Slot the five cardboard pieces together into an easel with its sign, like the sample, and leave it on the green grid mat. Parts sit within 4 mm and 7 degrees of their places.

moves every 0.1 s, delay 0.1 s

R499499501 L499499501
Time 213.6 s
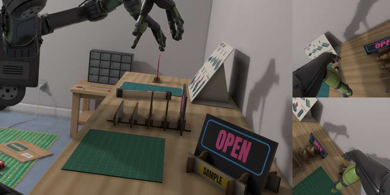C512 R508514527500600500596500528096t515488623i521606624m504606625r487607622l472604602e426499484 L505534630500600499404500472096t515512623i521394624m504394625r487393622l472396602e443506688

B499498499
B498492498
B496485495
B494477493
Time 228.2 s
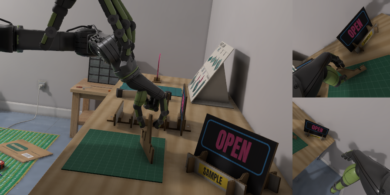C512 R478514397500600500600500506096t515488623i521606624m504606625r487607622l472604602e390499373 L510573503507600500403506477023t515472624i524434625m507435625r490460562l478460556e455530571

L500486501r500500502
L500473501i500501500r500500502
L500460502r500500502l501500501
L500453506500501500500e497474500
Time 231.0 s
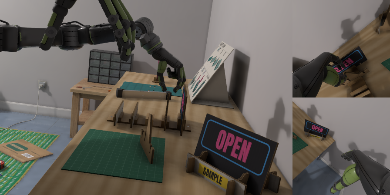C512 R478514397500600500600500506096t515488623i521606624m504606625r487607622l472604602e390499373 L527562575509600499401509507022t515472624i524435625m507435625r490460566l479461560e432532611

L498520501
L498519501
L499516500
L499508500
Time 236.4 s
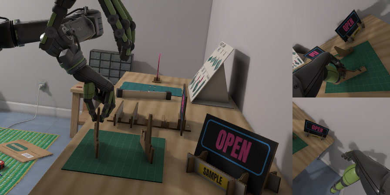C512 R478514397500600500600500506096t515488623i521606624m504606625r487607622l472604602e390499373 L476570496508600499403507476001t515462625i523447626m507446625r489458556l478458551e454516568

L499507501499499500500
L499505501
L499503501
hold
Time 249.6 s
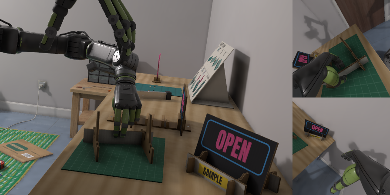C512 R478514397500600500600500506096t515488623i521606624m504606625r487607622l472604602e390499373 L489583516501600493481507598026t515473624i524433626m506433625r490460564l478460558e440539602

L502455514500492500500e493476509
L503464522500487500500l500501501
L504478528500483500500
L505490531500482500500
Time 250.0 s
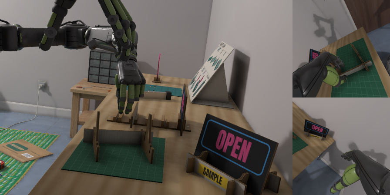C512 R478514397500600500600500506096t515488623i521606624m504606625r487607622l472604602e390499373 L490568523502600494467507594026t515473624i524433626m506433625r490460566l479461559e437530606

L506497532501482500500
L506500531501482500500
L505500530500482500500
L505500531500481500500
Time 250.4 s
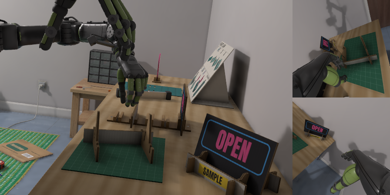C512 R478514397500600500600500506096t515488623i521606624m504606625r487607622l472604602e390499373 L493566536503600495443506582026t515473624i524433626m506433625r490460566l478461559e429528614

L505500531501481500500e483494513
L505500531501482500500
L505500531500482500500
L506501531501482501500
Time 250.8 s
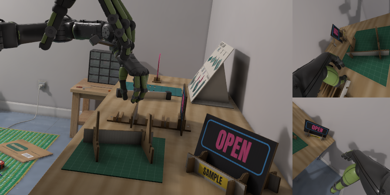C512 R478514397500600500600500506096t515488623i521606624m504606625r487607622l472604602e390499373 L495567550504600496422506563026t515473624i524433626m506433625r490460566l478461559e421527619

L506500530501482500500
L506500530501482500500
L505501531501482500500
L505501531501481500500
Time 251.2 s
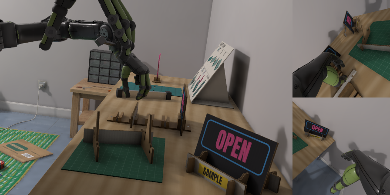C512 R478514397500600500600500506096t515488623i521606624m504606625r487607622l472604602e390499373 L497567563504600498408505539026t515473624i524433626m506433625r490460566l478461559e415527623

L505503530500481500500
L505510529500483500500
L505519526501485500500e493502504
L503521517501490500500
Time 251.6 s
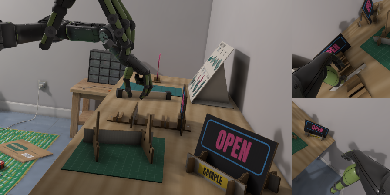C512 R478514397500600500600500506096t515488623i521606624m504606625r487607622l472604602e390499373 L499570576505600499401505514026t515473624i524433626m506433625r490460566l478461559e411528625

L501517507
L500512502500499500500
L500506500
hold
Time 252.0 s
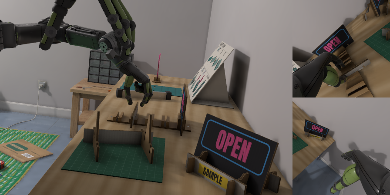C512 R478514398500600500600500506096t515488623i521606624m504606625r487607622l472604602e390499373 L500577579505600500400505507026t515473624i524433626m506433625r490460566l478461559e410529626

hold
hold
hold
L498507500500499499500
L497515500
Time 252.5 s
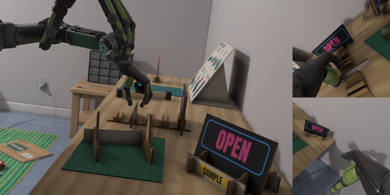C512 R478514398500600500600500506096t515488623i521606624m504606625r487607622l472604602e390499373 L500578579505600500400505507026t515473624i524433626m506433625r490460566l478461559e411530625

L497518501500500499500
L499516501
L499509501
hold
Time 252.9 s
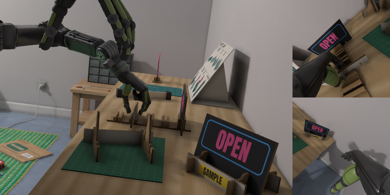C512 R478514398500600500600500506096t515488623i521606624m504606625r487607622l472604602e390499373 L499585579506600500400506507026t515473624i524433626m506433625r490460566l478461559e410532626

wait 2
Lt500495500i500506500m501505500
hold
Lt500495500i500506500m500505500
L500500500t500496500i500506500m500505500
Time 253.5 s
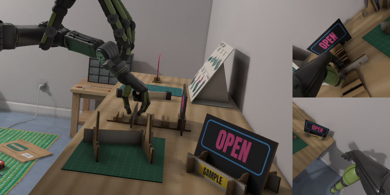C512 R478514398500600500600500506096t515488623i521606624m504606625r487607622l472604602e390499373 L499585579506600500400506507018t515470624i524437626m507436625r490460566l478461559e410532626

Lt500496500i500506500m500505500
Lt500496500i500506500m500505500
Lt500495500i500507500m500505500
Lt500495500m500505500
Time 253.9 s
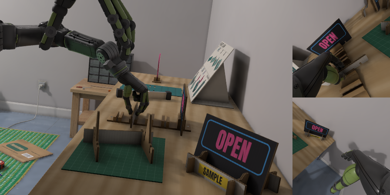C512 R478514398500600500600500506096t515488623i521606624m504606625r487607622l472604602e390499373 L499585579506600500400506507007t515465624i524444626m506442625r490460566l478461559e410533626

Lt499500500i499502499m500505500
Lt500496498i499506498m500501499
Lt501489496i498507497m499503497r500500498l501500498
Lt502483494i498508497m499504497r500500497
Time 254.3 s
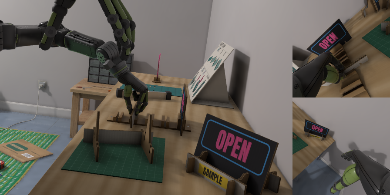C512 R478514397500600500600500506096t515488623i521606624m504606625r487607622l472604602e390499373 L499585579506600500400506507003t515465625i524448626m507446626r490460566l478461559e410532626

L498492500l501499497
L498480500r500500497
L498468493500503500500i498508497r500500497l501500498
L498464479500509500500i498507497r500500497l500500498
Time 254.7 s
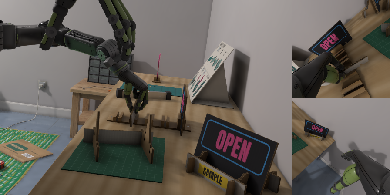C512 R478514398500600500600500506096t515488623i521606624m504606625r487607622l472604602e390499373 L499582579506600500400506506001t515464624i524449626m506447624r490460563l479460556e410532626

L498467467500514500500
L497476460500517500500i499505498m500506497r500499497l500500498e515488491
L497484457500518500500e518488488
L497486456500519500500r500499497l500499498
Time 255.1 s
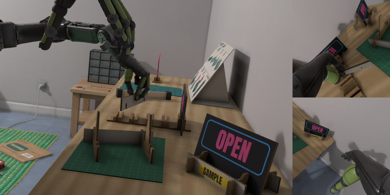C512 R478514398500600500600500506096t515488623i521606624m504606625r487607622l472604602e390499373 L499569566506600499403506524001t514464624i523450625m506446625r490460560l479460554e415527623

L496486457500519500500
L496485457500518500500
L496486457499518500500r500499499l500499499
L497486457499518500500
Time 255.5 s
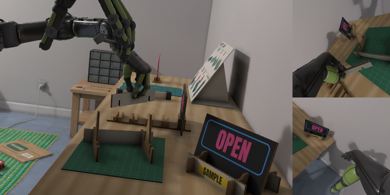C512 R478514398500600500600500506096t515488623i521606624m504606625r487607622l472604602e390499373 L498563547506600498414506550001t514464624i524450625m506446625r490459557l478459552e424524617

L497486457500518500500
L496486457500519500500t505484494r499499499e523492475
L496486457499519500500e522493474
L497485458499518500500e522494471
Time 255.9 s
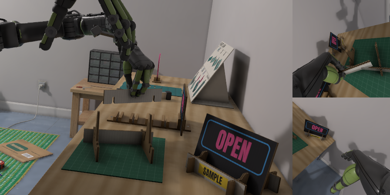C512 R478514397500600500600500506096t515488623i521606624m504606625r487607622l472604602e390499373 L497557528504600497431505572001t514464624i524450625m506446625r490458556l478459551e434521608

L496486458500518500500
L496486457500518499500
L496490457499518499500
L496495457499518500500
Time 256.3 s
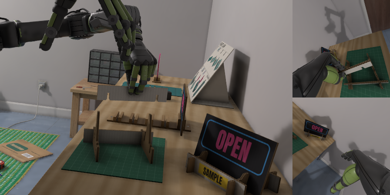C512 R478514397500600500600500506096t515488623i521606624m504606625r487607622l472604602e390499373 L497552509504600496453505588001t514464624i524450625m506446625r490458556l478458551e444519594

L496506460500517500500e516505464
L497522465500515500500e513512469
L497536476499511500500e509521481
L498544489
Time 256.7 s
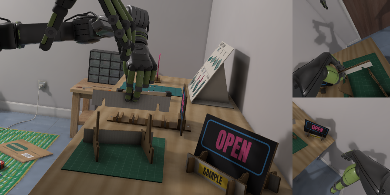C512 R478514397500600500600500506096t515488623i521606624m504606625r487607622l472604602e390499373 L496555491502600495477505597001t514464624i524450625m506446625r490458556l478458551e452522580

L499540499499502499500
L499528502
L499516501
L499508500
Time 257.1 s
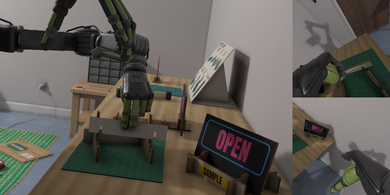C512 R478514398500600500600500506096t515488623i521606624m504606625r487607622l472604602e390499373 L496571488502600494482506598001t514464624i524450625m506446625r490458556l478458551e453532578

L499503501
L499500501
Lt506483494i498504498r500499500
L499499501
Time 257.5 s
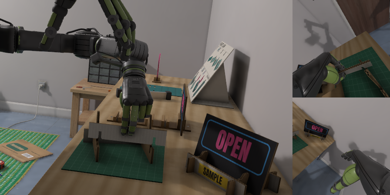C512 R478514397500600500600500506096t515488623i521606624m504606625r487607622l472604602e390499373 L496574488502600494482506598001t514464624i524450625m506446625r490458556l478458551e453534578

hold
hold
L499499501501497500500
L499499500502495501500
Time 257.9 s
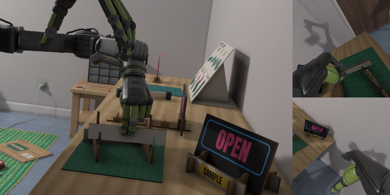C512 R478514397500600500600500506096t515488623i521606624m504606625r487607622l472604602e390499373 L496574488502600494482506598001t515464624i523450626m506446625r490457556l478458551e453534578

L498498499502495501500
L498498499501495500500
L498499500501494500500
L499499500501494500500
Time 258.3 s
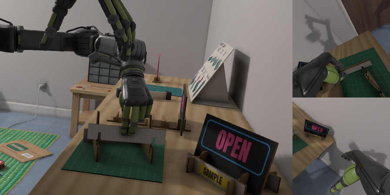C512 R478514397500600500600500506096t515488623i521606624m504606625r487607622l472604602e390499373 L496574487502600497475504597001t515464624i523450626m506446625r490457556l478458551e453532578

L499498500501495500500
L498498499502495501500e500490497
L498499500502495501500
L499499500501496500500
